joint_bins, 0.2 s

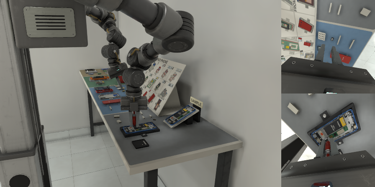R joints 69 -11 -121 94 -65 -23 -60, 314 30 42, 0 0 -100, 97 -24 0, 15. L joints 75 58 -123 136 -54 -57 -114, 338 348 133, 35 5 -94, -94 1 -35, 22. Torso joints 937. Base. Camera 106 -773 430, 27 92 -29, 96 -28 0

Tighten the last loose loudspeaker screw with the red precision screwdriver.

127 128 129 128 127 128 119 1 128 128 128 128 128 128 128 51 128 128 128 128
